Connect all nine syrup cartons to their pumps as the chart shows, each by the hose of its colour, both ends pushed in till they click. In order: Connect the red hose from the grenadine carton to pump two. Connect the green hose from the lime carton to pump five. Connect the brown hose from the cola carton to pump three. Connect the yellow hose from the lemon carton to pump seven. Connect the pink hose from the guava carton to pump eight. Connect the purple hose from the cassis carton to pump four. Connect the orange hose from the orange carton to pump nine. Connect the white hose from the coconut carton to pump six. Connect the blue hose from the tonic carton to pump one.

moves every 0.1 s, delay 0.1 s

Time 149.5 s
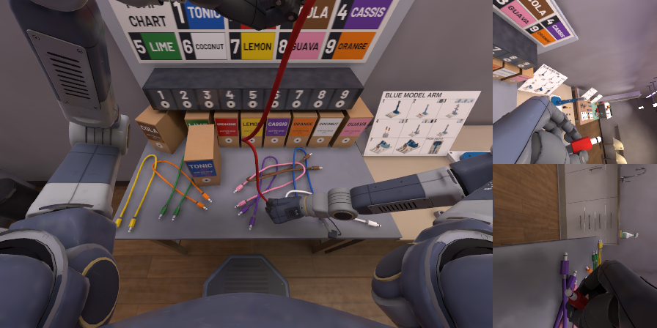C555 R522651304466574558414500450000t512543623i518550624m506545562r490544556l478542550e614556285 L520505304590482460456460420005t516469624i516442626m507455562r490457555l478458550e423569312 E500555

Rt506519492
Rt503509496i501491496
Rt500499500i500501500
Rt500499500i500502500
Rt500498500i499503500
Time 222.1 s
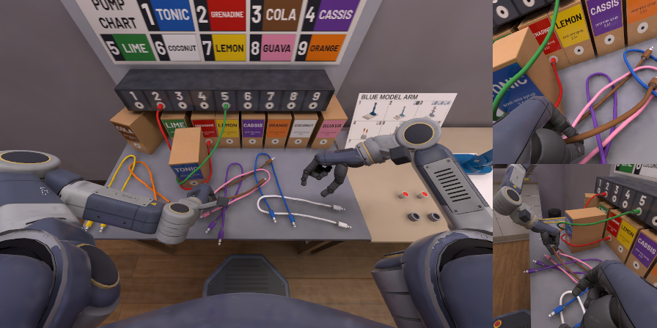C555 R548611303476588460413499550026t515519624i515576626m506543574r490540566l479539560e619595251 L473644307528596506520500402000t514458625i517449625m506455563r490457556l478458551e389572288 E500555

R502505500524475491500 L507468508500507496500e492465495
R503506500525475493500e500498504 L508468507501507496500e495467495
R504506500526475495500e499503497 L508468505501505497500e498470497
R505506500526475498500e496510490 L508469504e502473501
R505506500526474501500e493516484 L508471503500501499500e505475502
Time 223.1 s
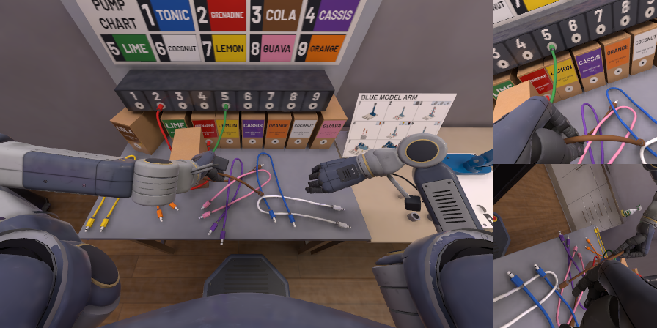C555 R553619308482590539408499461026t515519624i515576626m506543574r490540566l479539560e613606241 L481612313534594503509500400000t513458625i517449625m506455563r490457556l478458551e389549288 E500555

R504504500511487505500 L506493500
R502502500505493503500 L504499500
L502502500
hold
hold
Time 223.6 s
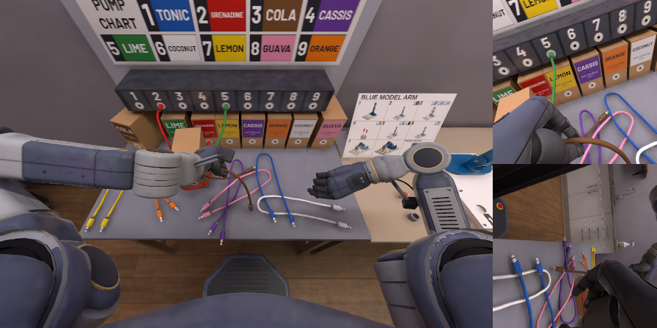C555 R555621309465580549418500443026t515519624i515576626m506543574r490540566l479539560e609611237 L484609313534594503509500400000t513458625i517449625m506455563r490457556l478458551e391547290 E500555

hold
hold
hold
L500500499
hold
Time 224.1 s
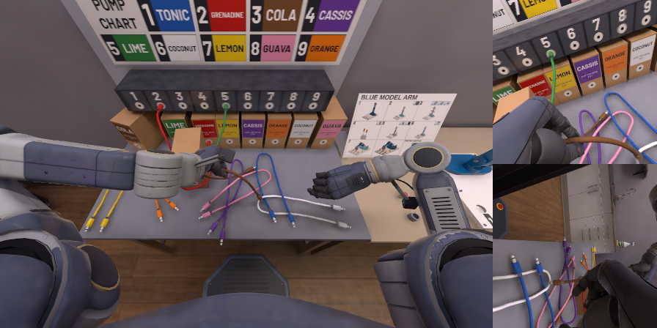C555 R555620309466580549418500443026t515519624i515576626m506543574r490540566l479539560e609611237 L484609313534594503509500400000t513458625i517449625m506455563r490457556l478458551e391548290 E500555

hold
hold
hold
hold
R495503497501500501500
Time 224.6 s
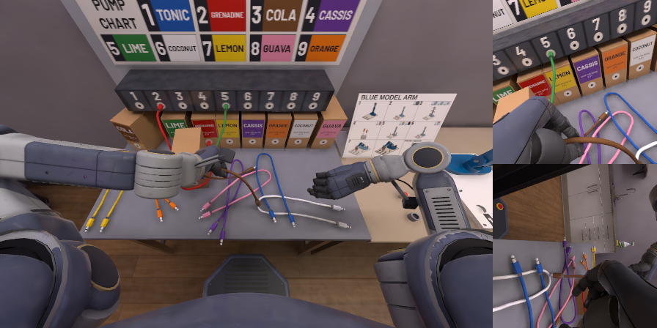C555 R555620309466580549418500443026t515519624i515576626m506543574r490540566l479539560e609611237 L484609313534594503509500400000t513458625i517449625m506455563r490457556l478458551e391548290 E500555

R489509493503500501500
R480517488504500502500 L499500498
R474521484504500503500
R479516487503500502500e479515481
R487509492502500501500
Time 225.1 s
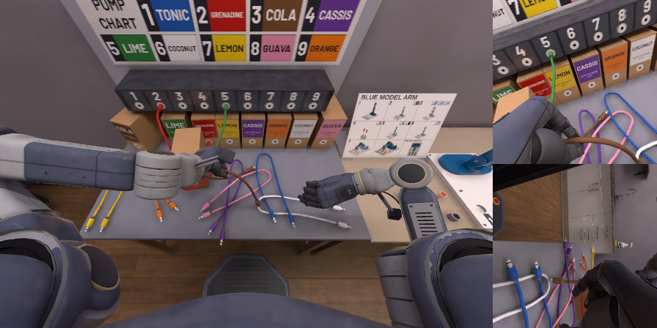C555 R547627305463576553418500443026t515519624i515576626m506543574r490540566l479539560e600619230 L484609313534594503509500400000t513458625i517449625m506455563r490457556l478458551e391548290 E500555

R491507494502499501500
R491507495502499501500e499499491
R489506495502499501500e530470490
R491507493501500501500e550447491 L500499499
R493508492e535459493
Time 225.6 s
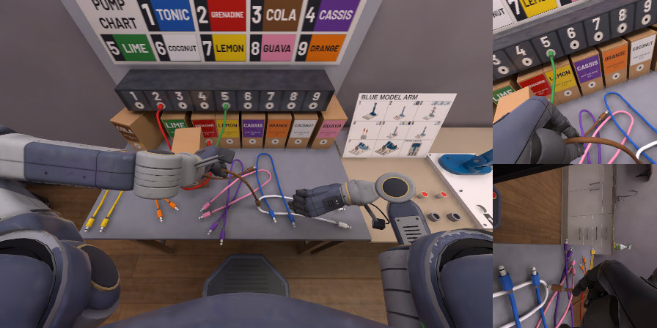C555 R540632302461573556419501442026t515519624i515576626m506543574r490540566l479539560e602616223 L484609313534594503509500400000t513458625i517449625m506455563r490457556l478458551e391548290 E500555

R490510493502500502500e513481495
R479516491504500503500e508486495
R472522490504500502500e512484503
R472521494503500502500e513487515
R475519500e512492526
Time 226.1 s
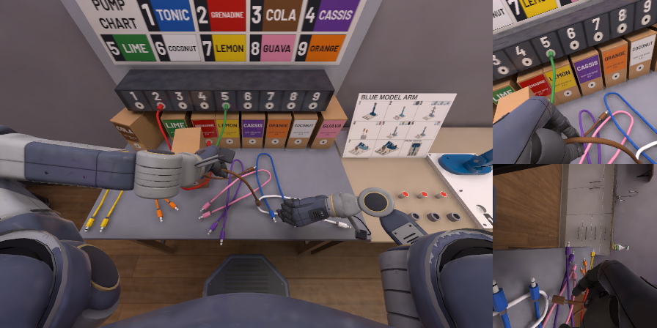C555 R531640298459570559418501442026t515519624i515576626m506543574r490540566l479539560e613601222 L484609313534594503509500400000t513458625i517449625m506455563r490457556l478458551e391548290 E500555

R478517506e508500531
R481514507e502506527
R486510505
R491505502
hold
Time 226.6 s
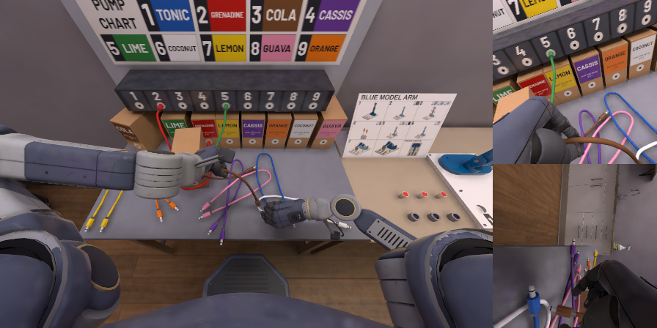C555 R520648301458569560418500442026t515519624i515576626m506543574r490540566l479539560e616601235 L484609313534594503509500400000t513458625i517449625m506455563r490457556l478458551e391548290 E500555

hold
R500500500
R500500500
R498501500500500498500t500504500i500493499
R492503503499499493500
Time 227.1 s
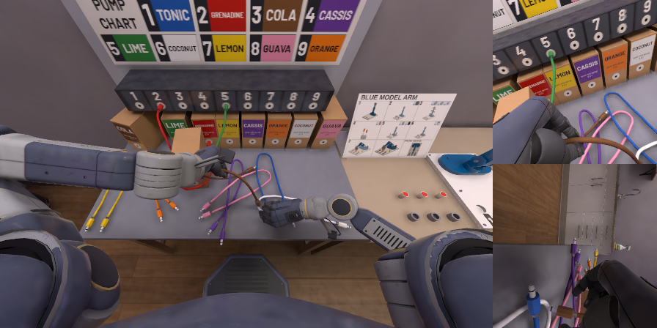C555 R519649301458569560418500442026t515519624i515576626m506543574r490540566l479539560e615602236 L484609313534594503509500400000t513458625i517449625m506455563r490457556l478458551e391548290 E500555

R486505507498499488500t500504500i500494499
R483506510497500488500t500504500i500496500
R484506512498500490500i500496500
R488506511t500503500
R492505509t500504500i500496500
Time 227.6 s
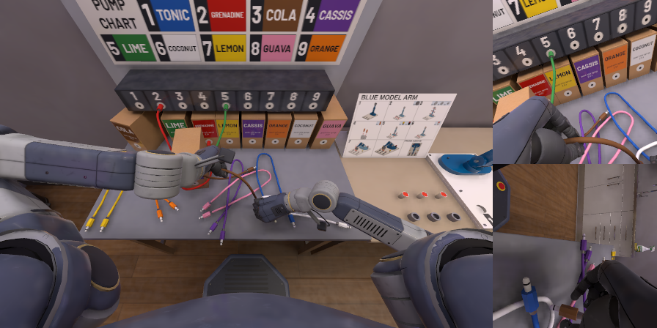C555 R513652306471577557420513441016t515524624i515568625m506543574r490540566l479539560e613605255 L484609313534594503509500400000t513458625i517449625m506455563r490457556l478458551e392548290 E500555

R496503505t500504500i500496500
R499501501500500500500t500504500i500496500
Rt500504500i500496500
Rt500504500i500496500
Rt500504500i500496500
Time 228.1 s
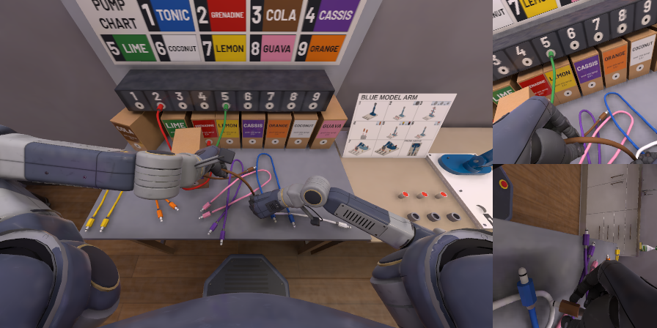C555 R510654308471577556420514441008t515530624i515562625m506543574r490540566l479539560e610607259 L484609313534594503509500400000t513458625i517449625m506455563r490457556l478458551e391548290 E500555

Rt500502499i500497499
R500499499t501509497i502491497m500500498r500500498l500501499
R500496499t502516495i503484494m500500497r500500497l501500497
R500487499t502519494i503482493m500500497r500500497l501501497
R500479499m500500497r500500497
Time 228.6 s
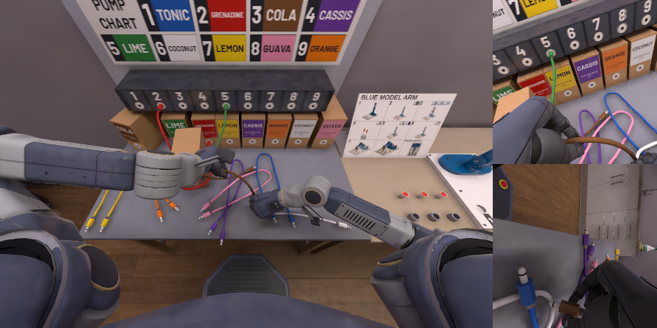C555 R511652308471577556420514441004t515532624i516560625m506543572r490540564l479539558e611607259 L484609313534594503509500400000t513458625i517449625m506455563r490457556l478458551e391548290 E500555

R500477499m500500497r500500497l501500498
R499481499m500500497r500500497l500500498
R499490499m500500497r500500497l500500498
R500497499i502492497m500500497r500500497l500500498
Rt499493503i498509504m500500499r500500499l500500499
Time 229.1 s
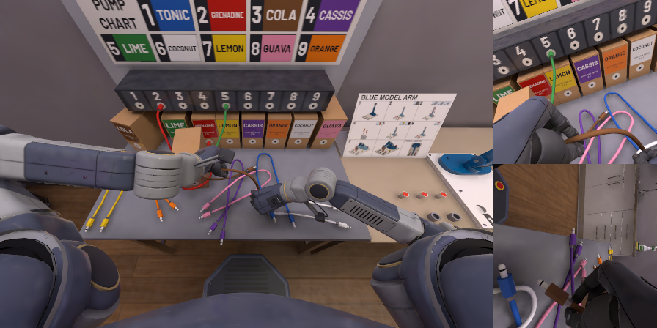C555 R510644308471577556420514441000t516540622i517551622m506544568r490540560l479540554e611605262 L484609313534594503509500400000t513458625i517449625m506455563r490457556l478458551e391548290 E500555

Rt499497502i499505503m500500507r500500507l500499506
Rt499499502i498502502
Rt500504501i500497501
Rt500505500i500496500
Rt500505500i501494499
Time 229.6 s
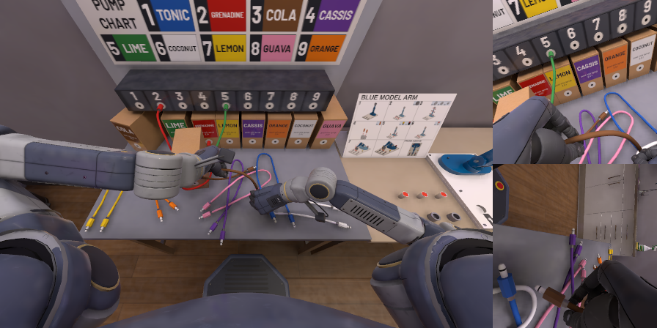C555 R510644308471577556420514441000t515538625i516555626m506544574r490540566l479539559e611605261 L484609313534594503509500400000t513458625i517449625m506455563r490457556l478458551e391548290 E500555

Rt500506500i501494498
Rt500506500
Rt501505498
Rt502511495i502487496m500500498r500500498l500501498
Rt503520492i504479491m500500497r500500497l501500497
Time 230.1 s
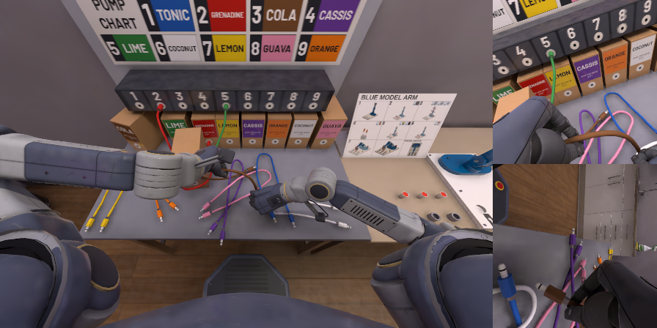C555 R510644308471577556420514441000t514542625i516553626m506544574r490540566l479539560e611605261 L484609313534594503509500400000t513458625i517449625m506455563r490457556l478458551e391548290 E500555

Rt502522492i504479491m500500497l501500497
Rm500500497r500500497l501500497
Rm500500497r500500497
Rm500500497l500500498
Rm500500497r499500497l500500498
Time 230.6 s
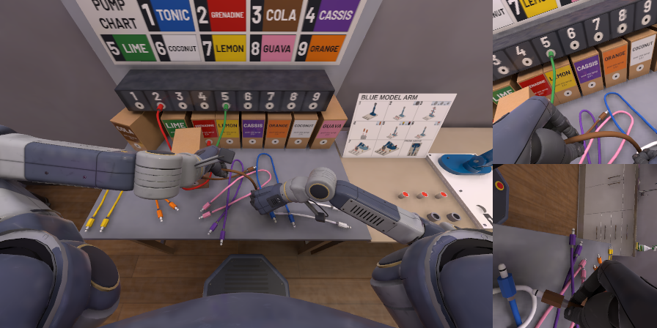C555 R510644308471577556420514441000t515542625i517551626m506544569r491540562l479539555e611605261 L484609313534594503509500400000t513458625i517449625m506455563r490457556l478458551e391548290 E500555

Rm500500497l500500498
Rt502521492i504480491r500500498
Rt501509496i502491496m500500501r500500501l500500501
Rt500490499i499511500m500500506r500501504l500500503
Rt500478499i498523500m500499508r500499504
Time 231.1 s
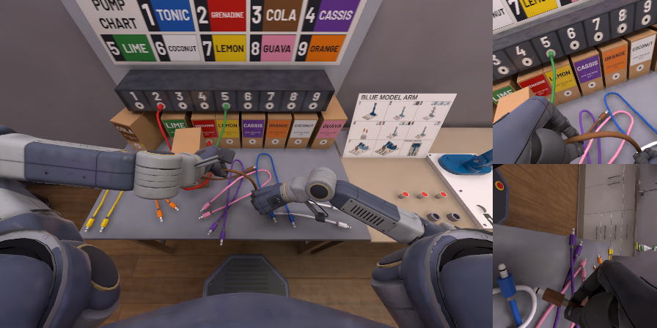C555 R510644308471577556420514441000t515541625i517551625m506544567r490540560l479539554e611605261 L484609313534594503509500400000t513458625i517449625m506455563r490457556l478458551e391548290 E500555

Rt500477500i498524500m500500506r500499503
Rt500485500i499515500r500500502l500500502
Rr500500502
Ri500501500l500500502
Rr500500502
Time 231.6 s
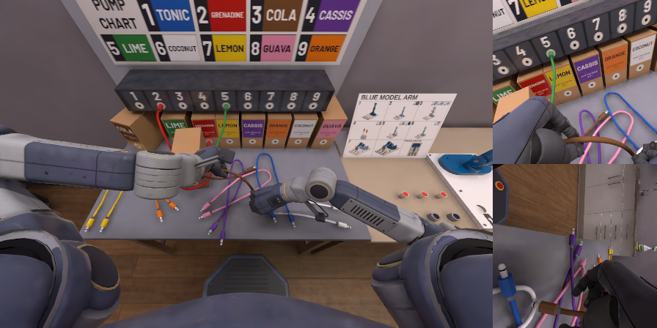C555 R510644308471577556420514441026t515518624i515575625m506544574r490539565l478539558e611605261 L484609313534594503509500400000t513458625i517449625m506455563r490457556l478458551e392548290 E500555

Rr500501501l501500502
Rr500501501
hold
hold
R502499496
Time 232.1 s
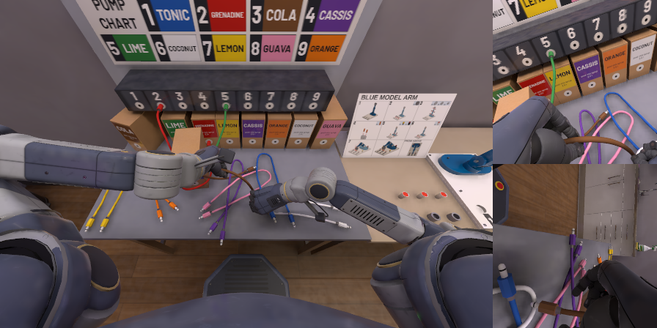C555 R510644308471577556420514441026t515518624i515575625m506544574r490540566l479539560e611605261 L484609313534594503509500400000t513458625i517449625m506455563r490457556l478458551e392548290 E500555

R505499493 L498500498
R509499488 L494501495
R512500483500499502500 L491502493
R510507482501497506500 L490503492
R506513484501496510500 L491504493
